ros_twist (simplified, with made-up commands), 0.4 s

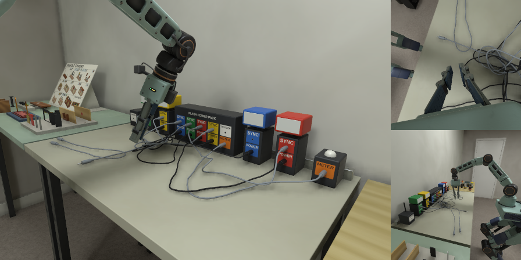R 531 40 96, -23 38 -90, 85 52 0, 22. Base. Camera 115 -565 312, 71 65 -27, 68 -74 2

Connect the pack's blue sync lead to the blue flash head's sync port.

twist: {linear: {x: -0.130, y: 0.146, z: -0.015}, angular: {x: -0.02, y: -0.02, z: 1.21}}
gripper: {position: 0.022}
cmd_vel: {linear: {x: 0.000, y: 0.000}, angular: {z: 0.000}}
